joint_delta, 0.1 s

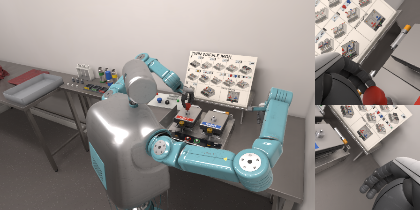R joints 138 71 -108 97 113 -71 -13, 493 -343 292, 0 0 -100, 77 64 0, 34, tips 15 22 125, 23 71 126, 6 71 125. L joints 119 26 -90 124 75 -99 107, 434 72 222, 0 0 -100, -98 -20 0, 28, tips 15 -26 124, 24 -69 125, 7 -69 125. Torso joints 284. Base. Camera -252 -741 909, 43 72 -54, 82 -56 -9

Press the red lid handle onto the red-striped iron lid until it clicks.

R500500500500500500500501t500500500m500500500 L501500500499500500498485t503466487i498518495m499518493 B500500500
